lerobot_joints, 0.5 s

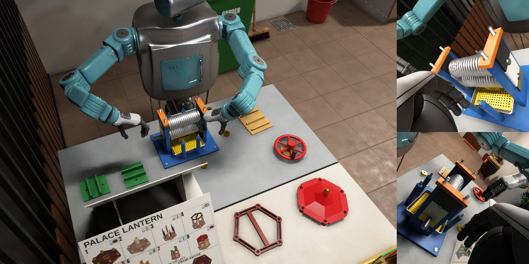R joints 89 52 -56 81 112 -93 -58, 525 -269 223, 2 3 -100, -1 100 3, 47, tips 15 16 124, 21 78 125, 4 78 125. L joints 96 5 -60 44 103 -101 -77, 564 32 201, 0 0 -100, 50 87 0, 46, tips 15 -16 124, 22 -78 125, 4 -77 125. Torso joints 240. Base. Camera 1414 -236 1246, -63 15 -76, 24 97 0
{"right_j1.pos": 89.1, "right_j2.pos": 51.7, "right_j3.pos": -56.3, "right_j4.pos": 81.1, "right_j5.pos": 112.5, "right_j6.pos": -93.2, "right_j7.pos": -57.8, "right_grip.pos": 49, "right_thumb_x.pos": 15.1, "right_thumb_y.pos": 15.7, "right_thumb_z.pos": 124.4, "right_index_x.pos": 21.1, "right_index_y.pos": 77.8, "right_index_z.pos": 125.4, "right_middle_x.pos": 3.9, "right_middle_y.pos": 77.8, "right_middle_z.pos": 125.4, "left_j1.pos": 96.3, "left_j2.pos": 5.3, "left_j3.pos": -60.2, "left_j4.pos": 43.6, "left_j5.pos": 102.7, "left_j6.pos": -100.7, "left_j7.pos": -77.4, "left_grip.pos": 48, "left_thumb_x.pos": 15.2, "left_thumb_y.pos": -16.2, "left_thumb_z.pos": 124.2, "left_index_x.pos": 21.7, "left_index_y.pos": -77.6, "left_index_z.pos": 125.2, "left_middle_x.pos": 3.7, "left_middle_y.pos": -77.3, "left_middle_z.pos": 125.3, "t1.pos": 240.1, "forward.pos": 0.0, "left.pos": 0.0, "turn_left.pos": 0.0}

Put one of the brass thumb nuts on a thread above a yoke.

{"right_j1.pos": 89.2, "right_j2.pos": 51.6, "right_j3.pos": -56.3, "right_j4.pos": 81.4, "right_j5.pos": 112.5, "right_j6.pos": -93.1, "right_j7.pos": -57.5, "right_grip.pos": 49, "right_thumb_x.pos": 15.2, "right_thumb_y.pos": 15.2, "right_thumb_z.pos": 124.3, "right_index_x.pos": 21.0, "right_index_y.pos": 77.2, "right_index_z.pos": 125.3, "right_middle_x.pos": 3.9, "right_middle_y.pos": 77.6, "right_middle_z.pos": 125.3, "left_j1.pos": 96.2, "left_j2.pos": 5.6, "left_j3.pos": -60.2, "left_j4.pos": 44.0, "left_j5.pos": 102.8, "left_j6.pos": -100.8, "left_j7.pos": -77.2, "left_grip.pos": 48, "left_thumb_x.pos": 14.9, "left_thumb_y.pos": -16.6, "left_thumb_z.pos": 124.2, "left_index_x.pos": 21.6, "left_index_y.pos": -76.9, "left_index_z.pos": 125.2, "left_middle_x.pos": 3.7, "left_middle_y.pos": -76.8, "left_middle_z.pos": 125.2, "t1.pos": 240.2, "forward.pos": 28.3, "left.pos": -115.7, "turn_left.pos": 8.2}
